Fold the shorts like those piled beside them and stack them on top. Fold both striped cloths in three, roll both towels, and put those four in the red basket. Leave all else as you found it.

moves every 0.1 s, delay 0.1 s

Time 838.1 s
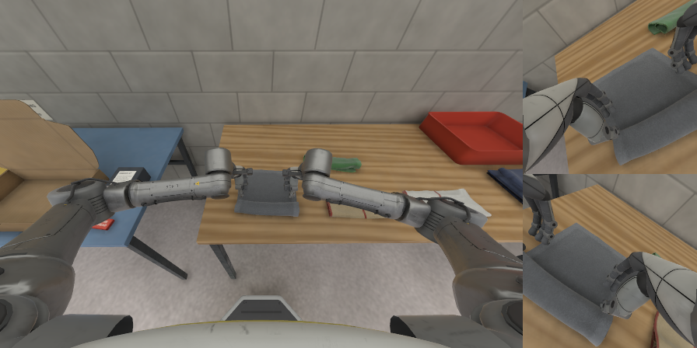C549 R527647352487597480494519598026t515530634i525571635m506572635r488572631e614604298 L480648354513597480494481402026t515471634i525428635m507428636r489428631e389597307 E500549

R500500487517502500500 L500501487517498500500
R500500488516502500500 L500500488516497499500
R499501491510501500500 L500500492510498499500
hold
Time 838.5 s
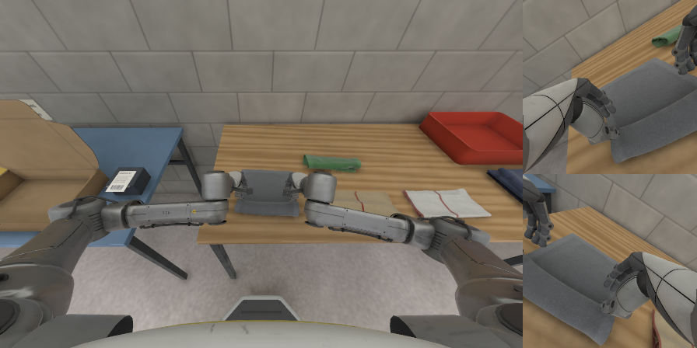C549 R527647349486599504497496600026t515530634i525571635m506572635r488572631e616611289 L480647350515599504497504400026t515471634i525428635m507428636r489428631e386605299 E500549

L500501499
R500500500500500500500
hold
L500499499
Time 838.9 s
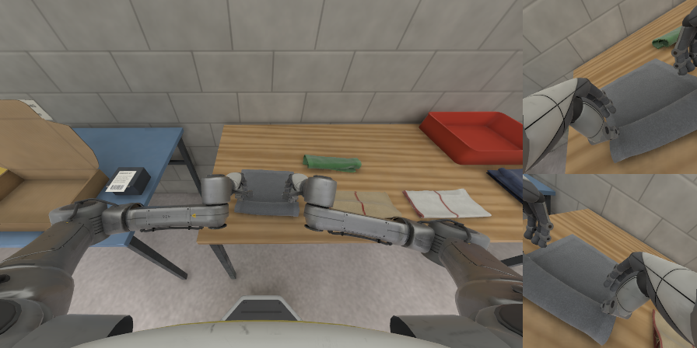C549 R527647349486599505497495600026t515530634i525571635m506572635r488572631e616612287 L480648350514599504497505400026t515471634i525428635m507428636r489428631e386606298 E500549

hold
hold
R499502493502501500500t499496500i500504500m500504500r500504500 L501502493502500500500t499504500i500496500m500496500r500496500e500502498
R498505486503501500500t499495500i500505500m500505500r500505500 L502504486504500500500t499505500i500495500m500495500r500495500e500507494
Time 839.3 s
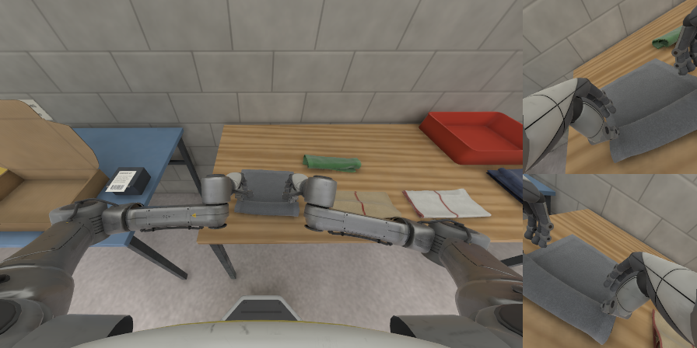C549 R527647349486599505497494600026t515530634i525572635m506572635r488572631e616612287 L480648350514599505497505400027t515471634i525428635m507428636r489428631e386606298 E500549

R498506482504500500500 L501506483505499500500e499510491
R499506482504500500500 L500506482504499500500e499511489
R500506483504501500500 L500506484504500500500
R500507483504501500500e502508486 L500507484504500500500
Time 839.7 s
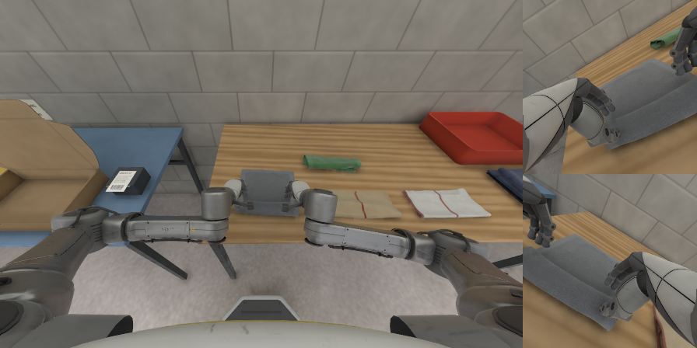C549 R526650342486598511498489599035t514525634i525576636m506577635r488577631e617616282 L481650344514598511498511401036t514475634i525423635m507423636r489423631e386610295 E500549

R500507483505501500500e502507486 L500507484504499500500
R500507484504500500500 L500507484504499500500
R500508489502500500500 L500507490
R500509496501500500500 L500509495
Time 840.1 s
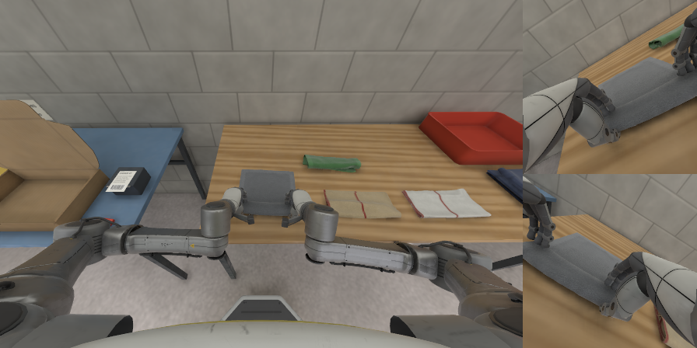C549 R526653336486598517499483599035t514525634i525576636m506577635r488577631e617620276 L481653338514598517499517401036t514475634i525423635m507423636r489423631e386614290 E500549

R500510499 L500510499
R500510500 L500510500
R500507499 L500507499
R500505499 L500505499
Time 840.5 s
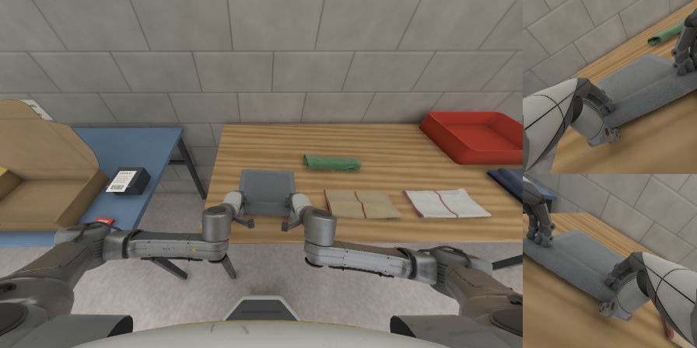C549 R527657336486598517499483598035t514525634i525576636m506577635r488577631e617621273 L481658338514598517499517401036t514475634i525423635m507423635r489423631e386616287 E500549

R499504499 L500504499
R499504499 L500504499
hold
R500501499 Lr500499501
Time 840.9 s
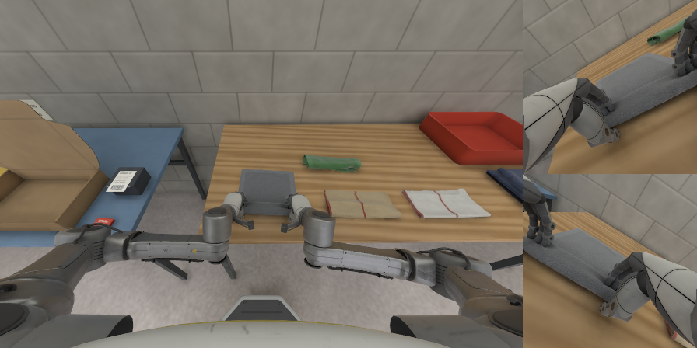C549 R526659336486597517499482598036t514525634i525577635m506577635r488577631e617622273 L481659338514597517499518402036t514475634i525423635m507423635r489423631e386617287 E500549

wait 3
R500501500501500500500t501503500i500496500m500497500r500497500 L500503500500500500500t501497500i500504500m500503500r500504500
Rt501505500i500495500m500495500r500496500 L500503501502500500500t501495500i500505500m500505500r500506500
R500501501502501500500i500495500r500496500 L500502501502500500500i500505500r500506500
R500501501503501501500t501504500i500494500m500495500r500495500 L500502500502500499500t501496500i500505500m500504500r500506500
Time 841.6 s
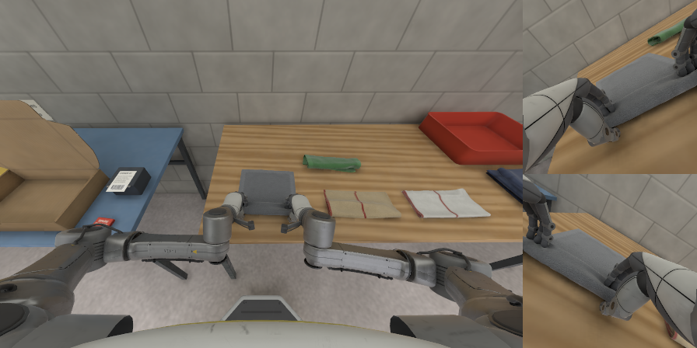C549 R526659336486597519499481598031t515527634i525574636m506575635r488575631e617622272 L481659339514597519499520402032t515473634i525426636m507425635r489426632e386617286 E500549

Rt500503500i500494500m500495500r500496500 L500502500502500499500t501497500i500505500m500504500r500506499e499500500
R500501500502500500500t500503500i500494499m500495500r500495500 L500502500502499500500t501497501i500506500m500504501r500507499e500500501
R500501501503500500500t500503500i500493499m500495500r500495500 L500503500502499500500t501497501i500506500m500504501r500507499
R500501501503500500500t500503501i500494500m500495500r500495500 L500503500502500500500t501496500i500507499m500504500
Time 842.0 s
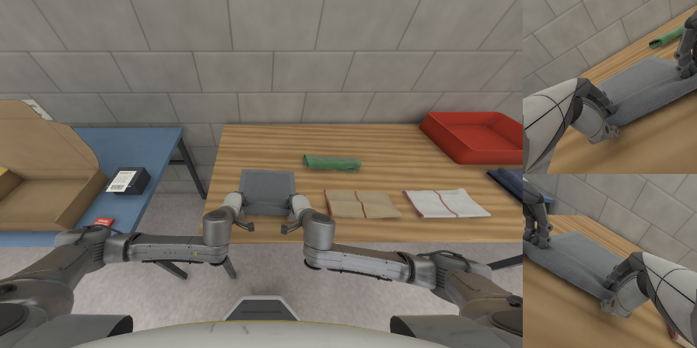C549 R526659337486596522500477597021t515532634i525568636m507570635r489570631e617623271 L481658340514596523500523403023t515469634i525431636m507429635r489431632e386618286 E500549

R500501500502501500500t500503500m500495500r500495500 L499503500502500500500t501493499i500507499m500505500r500506500
R500501500502501500500t501505500i499494500m500495500r500495500 L499502500502499500500t501493499i500507499r500506500
R500501500503501500500t501506500i499493500m500494500r500495500 L500502501502499500500i500507500m500504501r500506500
R500501500503500500500t501506500i500492500m500494500r500494500 L500503500502500500500t501495500i499507500m500505500r500507499
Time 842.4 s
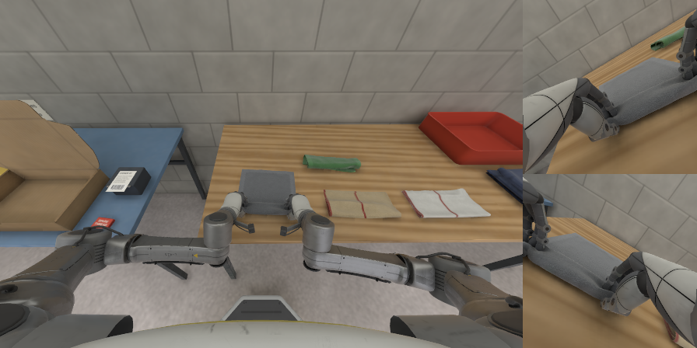C549 R526659338486595527501473596015t516533635i525563636m507565636r489565632e616624270 L481658340514595527500527404015t516465635i525436636m507433635r489436632e387618285 E500549

R500501500t501503499i500491499m500493499r500494500 Lt500499500i499508499m500505500r500507499
Ri500490498m500492499r500494499 L499503499i499509498m500506499r500507499
Rt502512497i498491497m499496498r500492499 Lt501489497m500504498
Rt503526492i496487495m499493496r500491499 Lt503475492i497514494m499506497
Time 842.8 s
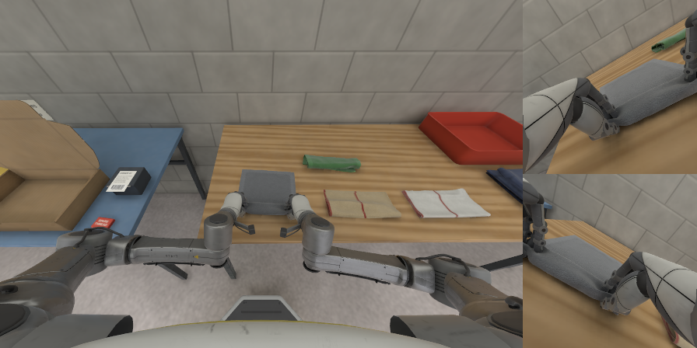C549 R526658339486595529501470596011t515532635i526557637m507561637r489560632e616624270 L481658341514595529500530405012t516466635i525441637m507437636r489441632e387619285 E500549

Rt505539485i495482492m499490494 Lt505463485i495519491m499509496r500507497
Rt505542482i495480490m499489494r500492497 Lt504464483i495520490m499510495r500507497
Rt505541482r501492496 Lt504466484i494519491m500511495
Rt505540482i496479490m500489495 Lt504467484
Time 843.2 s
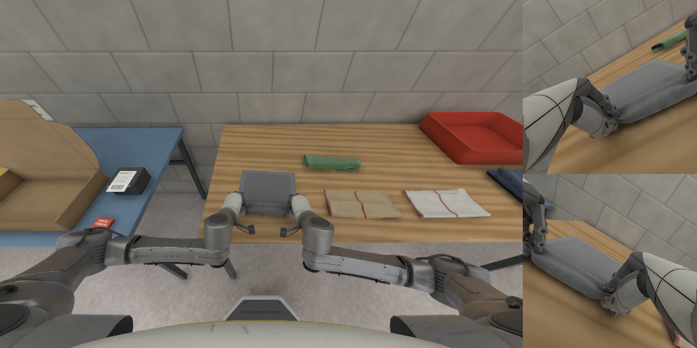C549 R526658338486595529501471596006t516535635i524555636m506560635r488555633e616624270 L481658341514595529500530404001t517459634i529445635m506438635r489445632e387619285 E500549

Rt505539482 Lt504467484
Rt505539482r500494497 Lt504467484i494521490m499511496
R501501501499500500500t505539482i494477489 L499503501498499500500t504467484i494522490
R501498503493500500500t505539482e502492513 L498499503493500500500t504467484
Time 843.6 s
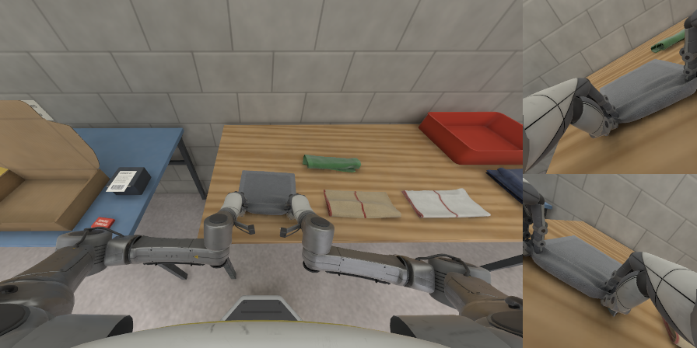C549 R526658338486595529501471596006t516536635i525556636m507560636r489554632e616624270 L481658341515595529500530404001t517458634i526443636m507439635r489446631e387619285 E500549

R501494506487499500500t505539482 L498495505487501501500t504467484
R501490508483498499500t505539482 L498492507483502501500t504466483i494522490
R501489507483497499500t505540482r500495498 L498490507482502501500t504466483m499510496r500502499
R501489506483497499500t505540482 L499490506483502501500t504465483i494522490r500502499e499476524
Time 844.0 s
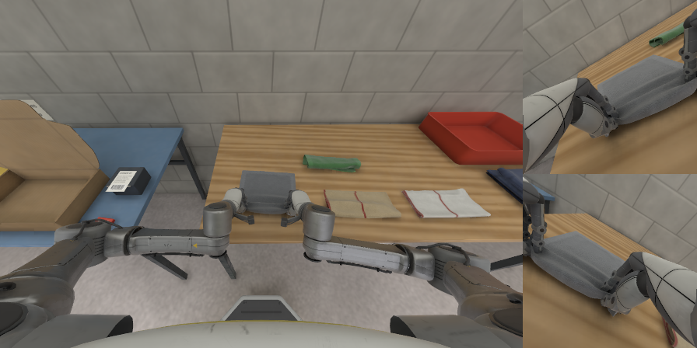C549 R526656340485598514500485599005t516536635i526555636m507560635r489553631e617620277 L481657342514598515498515401000t517458634i526444636m506440635r489448630e386614290 E500549

R501491506483497499500t505540482m498489495 L499491507483502501500t504465483
R501492507483497499500t505540482 L498492508483502501500t504465483m500509496
R501493508483497499500t505541482m499489495e499478528 L498493508483503501500t504464483i494523490m500509496
R501493509483497499500t505541482r500496498e498478527 L499494508483503501500t505464483
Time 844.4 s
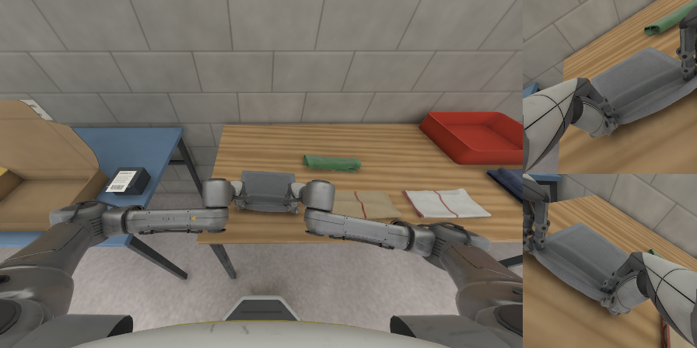C549 R527653341486599490496510599005t516535635i526555636m506558635r489552631e616612287 L480654344514599490495491401000t517459634i525444636m506442634r489450629e386606298 E500549

R501494508483498499500t506541481e496480524 L499494508483502501500t505464482m500509496
R501495509485498500500t506542481 L499495509485502501500t505463482m500509496
R501497510487498500500t506542481 L499497510487502501500t505463482
R501499511489498500500t506542481i493479490 L499498511488502501500t505463482
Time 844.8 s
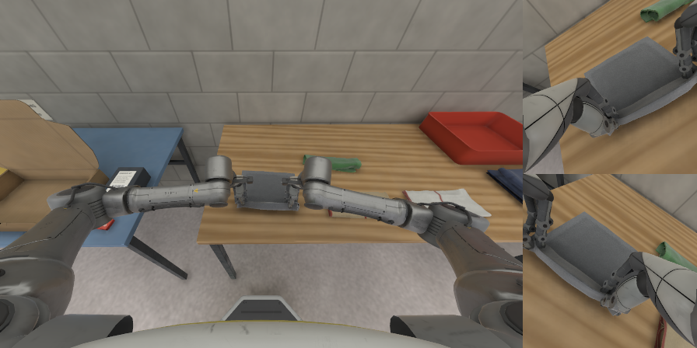C549 R527652344488594467493532594005t516535636i526554636m507558635r489552631e615605296 L480652346512594467492468406000t517459635i526445636m506443635r489450629e388598305 E500549

R500499511489498499500t506542481 L499498512488501501500t505463482
R500499512489498499500t506542481 L499499511489501500500t505463482
R501499512489498499500t506543481i493479490m499490496 L499499511489502500500t505463482
R501501511490499500500t506543481 L499501511490502501500t505463482
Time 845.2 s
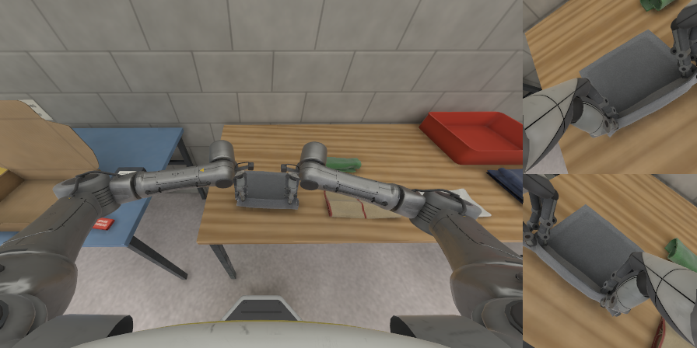C549 R526651348489587452491547588005t516534636i526553635m507557634r489551630e611601303 L480652350511587452491453412000t517459635i526446636m506443635r489450629e392594311 E500549

R501502511492499500500t506544480m499490496 L499501512491502501500t505463482
R501503511492499500500t506545480 L499502511492501501500t505462482
R501503511492499499500t506545480 L499502511493501500500t505462482
R501503511492499499500t506545480 L498503511493501500500t505462482
